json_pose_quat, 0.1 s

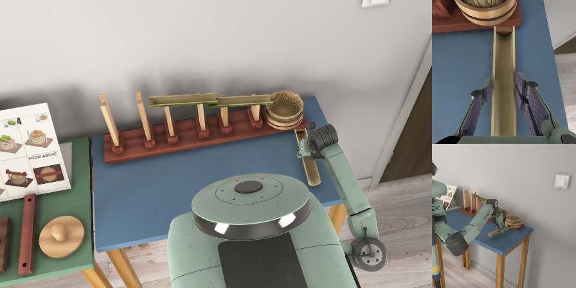R 560 -322 60, 42 -5 -91, -10 -99 0, 43. Base. Camera -315 126 1341, 61 -8 -79, -19 -98 -5
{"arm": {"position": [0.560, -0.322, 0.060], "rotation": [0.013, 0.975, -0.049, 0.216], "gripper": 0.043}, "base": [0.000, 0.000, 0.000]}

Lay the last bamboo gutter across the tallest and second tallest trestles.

{"arm": {"position": [0.568, -0.294, 0.095], "rotation": [-0.001, 0.975, -0.001, 0.221], "gripper": 0.038}}
